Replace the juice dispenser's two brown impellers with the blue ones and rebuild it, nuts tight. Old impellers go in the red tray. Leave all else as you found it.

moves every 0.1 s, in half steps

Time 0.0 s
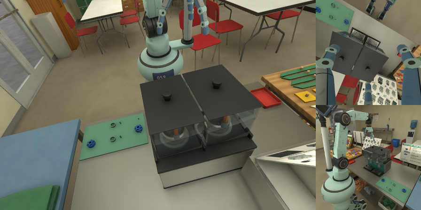C545 R513547381500600500599500514142t500418647i571541647m429541647e488487464

hold
B505500504
B518499514
B531498524
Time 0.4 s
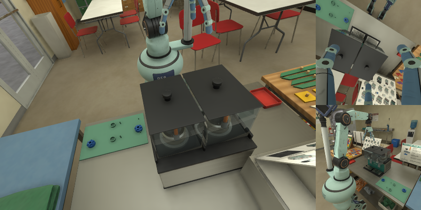C545 R517546378500600499599500517142t500418647i571541647m429541647e489487462

B536497527
B528498521
hold
hold
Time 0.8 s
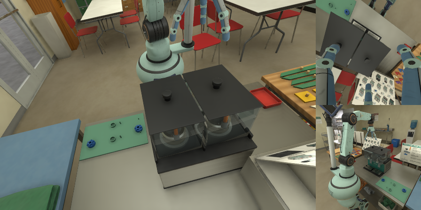C545 R523548367500600501598500522142t500418647i571541647m429541647e491487450

hold
hold
hold
hold
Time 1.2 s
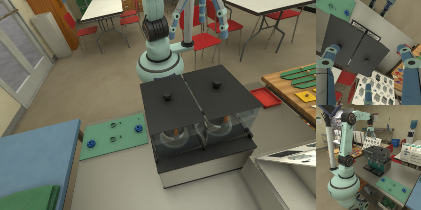C545 R522547369500600500598500522142t500418647i571541647m429541647e491487451

hold
hold
hold
R502504498500506500500t500501500i499500500m501500500
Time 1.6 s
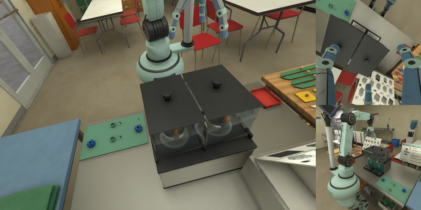C545 R522547369500600500598500521142t500418647i571541647m429541647e491487451

R510520488500538500500t500512500i490494500m510494500
R519540474500572500500
R530566457500586500500t500510499i491495499m509495499
R538582446500588500500t500507499i491495499m509495499
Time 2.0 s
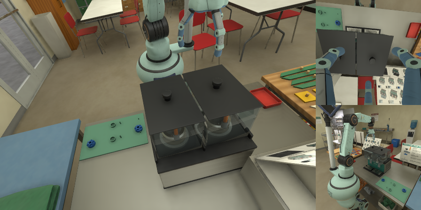C545 R527558363500600501595500469121t500432647i559534647m441534647e494489445

R542588443500590500500t500506500i490495500m510495500
R541584447498590500500t500505500i490494500m510494500
R531566459498590498500t500506500i489494500m511494500
R521544471498584498500t500507500i490494500m510494500
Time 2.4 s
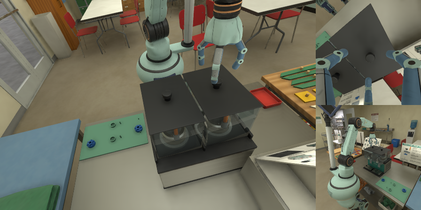C545 R535573353500600501561501421099t500438646i548528647m452528647e500496432

R509522486498552498500t500508500i490494500m510494500
Rt500509500i490494500m510494500
R500500500500502500500t500509500i490494500m510494500
Rt500509500i490494500m510494500
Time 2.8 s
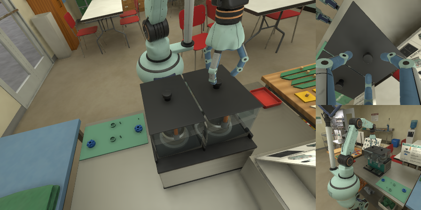C545 R536576351500600500541500409070t500451646i534520647m466520647e501497430

R500500500500500500500t500512500i496497500m504497500
Rt500512500i496497500m504497500
Rt500511500
Rt500508498i485492496m515492496
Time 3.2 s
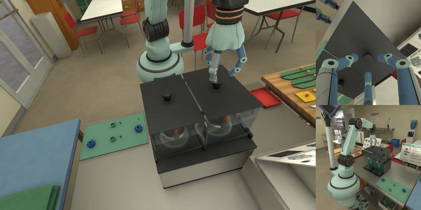C545 R536576351500600500541500409052t500465646i529516647m471516647e501497430

Rt500504500i499500500m501500500
R500502500t500511497i488493495m512493495
R498516500t500500501i506503502m494503502
R498530500
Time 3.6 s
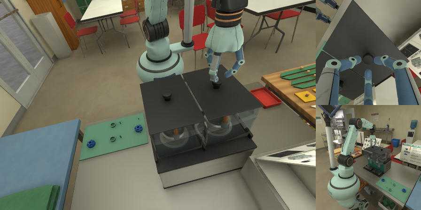C545 R536578351500600500541500409039t500471646i523513645m477513645e501497430

R498534500
R500528500
R500518500i501501500m499501500
hold
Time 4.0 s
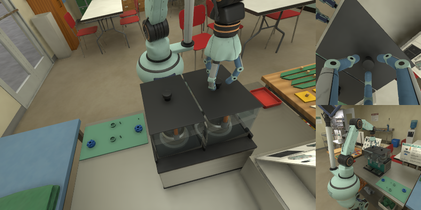C545 R535583351500600500541500409049t500467647i528516647m472516647e501498429

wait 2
Rt500505500i495497500m505497500
hold
Rt500505500i495497500m505497500
Rt500505500i495497500m505497500
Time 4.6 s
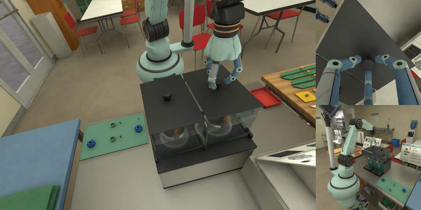C545 R535583351500600500541500409039t500472647i524514647m476514647e501498429

Rt500505500i495497500m505497500
Rt500505500i495497500m505497500
Rt500505500i495497500m505497500
Rt500505500i495497500m505497500
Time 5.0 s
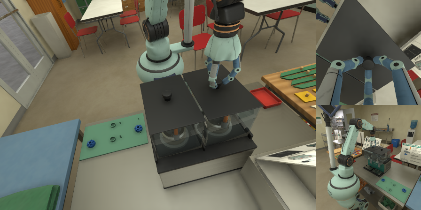C545 R535583351500600500541500409029t500477647i519511647m481511647e501498429

Rt500503498i495497497m505497497
Rt500509496i488493493m512493493
Rt500514493i481489489m519489489
Rt500515493i481489489m519489489
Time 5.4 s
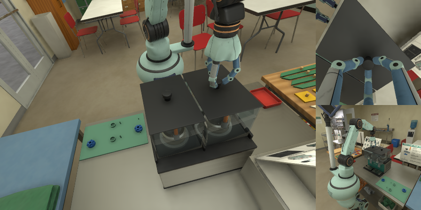C545 R535583351500600500541500409025t500479646i517510646m482510646e501498429

R500486500
R500464500
R503444504
R507432507
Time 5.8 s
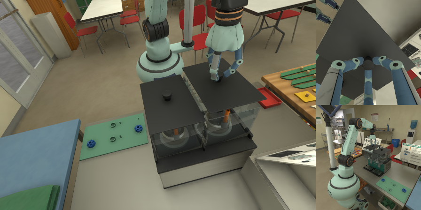C545 R536575352500600500541500409025t500479646i517510646m483510646e501497430

R525440515
R552466529
R577490540
R595502551
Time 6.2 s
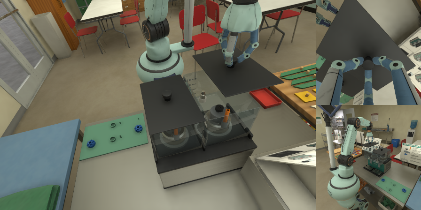C545 R549569359499600500541500409025t500479646i517510646m483510646e504496433

R607506557500500498500
R611506560
R607506559
R602506555
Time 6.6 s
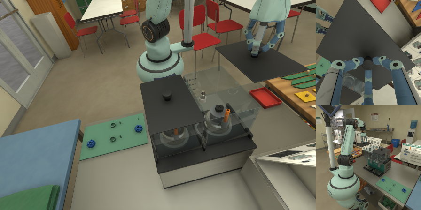C545 R573570372500600500541500409025t500479646i517510646m483510646e512498435

R586516546
R561534533
R536562519
R514590508
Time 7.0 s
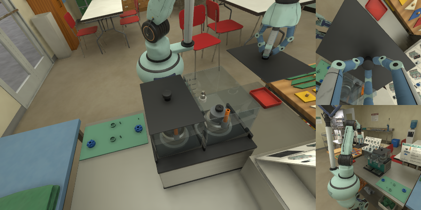C545 R585581378500600500541500409025t500479646i517510646m483510646e519501435

R502610500
R500620498
R500622500
R500620500
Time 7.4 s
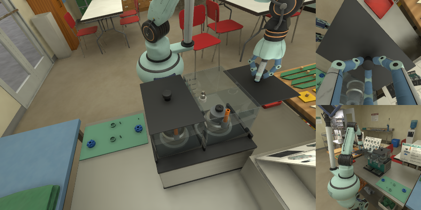C545 R585607378500600500541500409025t500479646i517510646m483510646e524506430

R500622498
R500622498
R500622500
R500622500
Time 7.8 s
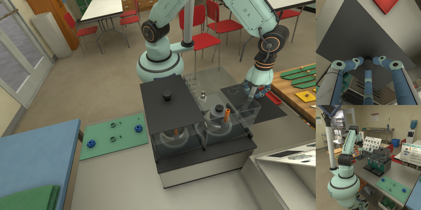C545 R585634378500600500541500409025t500479646i517510646m483510646e531516423

R500622500
R500620498
R500606500
R500584500
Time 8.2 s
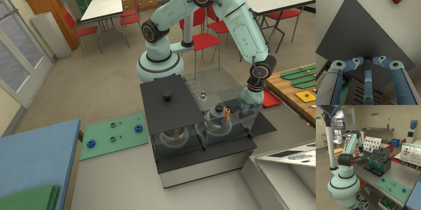C545 R585659378500600500541500409025t500479646i517510646m483510646e539530416

R500558500
R500536500
R500518500
hold
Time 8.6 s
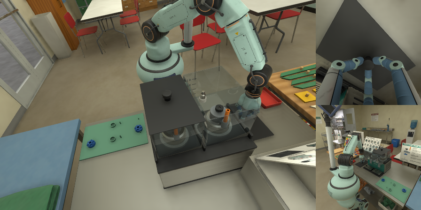C545 R585667378500600500541500409025t500479646i517510646m483510646e541537414

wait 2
R500500500
R500504500
R500506500
R500498500
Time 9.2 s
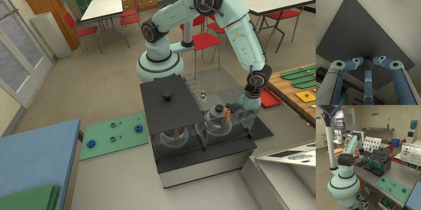C545 R585667378500600500541500409025t500479646i517510646m483510646e542537414

hold
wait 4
R500502500t500510496i488493494m512492494
Rt500502499i497498499m503498499
Rt500498500i501501500m499501500
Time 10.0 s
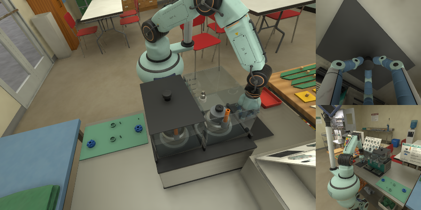C545 R585667378500600500541500409027t500478646i518510647m482510647e542537414

R500496500t500497500i503502500m497502500
R498478500t500494500i506504500m494504500
R498456498t500493500i506504500m494504500
R495430495500502500500t500496500m496502500
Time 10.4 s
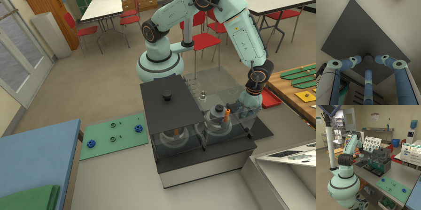C545 R585660378500600500541499409040t500471646i524514647m476514647e540533415

R490412490500504500500i502501500m498501500
R485398485500504500500
R480390481502504502500
R478386480502506502500
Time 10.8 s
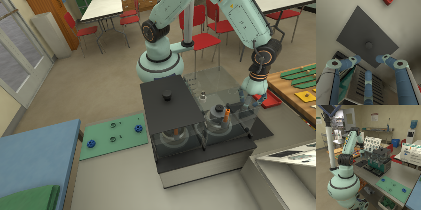C545 R581637374501600500538500407042t500471646i525515647m475514647e532520419

R477382478500506500500
R477386478500506502500
R477386478500506502500
R477386474
